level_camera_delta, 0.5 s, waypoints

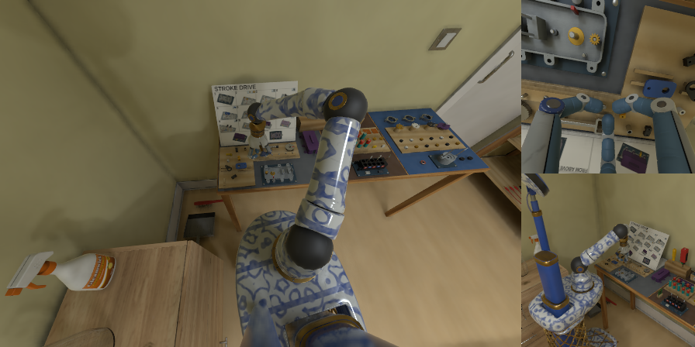R -12 678 542, 1 100 -1, -97 1 25, 15, tips 0 -16 132, 13 7 131, -13 8 131. Base. Head -14 57. Camera 729, 0 84 54, 100 0 0

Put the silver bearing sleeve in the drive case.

R432519573501481500502t500500501i502501501m498501501 B500500500 E499500
